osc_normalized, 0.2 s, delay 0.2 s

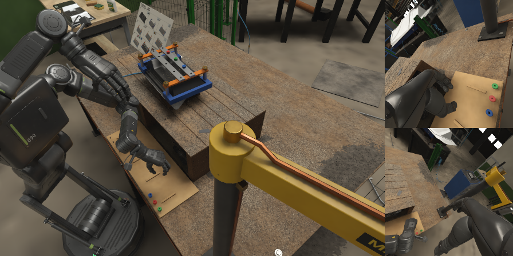R 432 71 638, -1 0 -100, 100 0 -1, 96, tips 15 -12 123, 21 106 124, 4 106 125, -13 107 122, -28 104 102. L 483 124 142, 0 0 -100, -95 -31 0, 31, tips 15 -23 124, 24 -69 125, 6 -70 125, -10 -40 66, -21 -39 59. Base. Camera 885 -399 1090, -27 63 -73, 94 33 -5

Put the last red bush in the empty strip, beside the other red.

[-0.001, -0.002, 0.000, 0.000, 0.000, 0.000, -1.00, 0.000, 0.000, 0.000, 0.000, 0.000, 0.000, 0.000, 0.000, 0.000, 0.000, 0.000, 0.000, 0.000, 0.000, 0.000, -0.002, -0.196, -0.206, 0.000, 0.006, 0.056, 0.35, 0.000, 0.000, 0.000, 0.000, 0.000, 0.000, 0.000, 0.000, 0.000, 0.000, 0.000, 0.000, 0.000, 0.000, 0.000, 0.000, 0.000, 0.000]
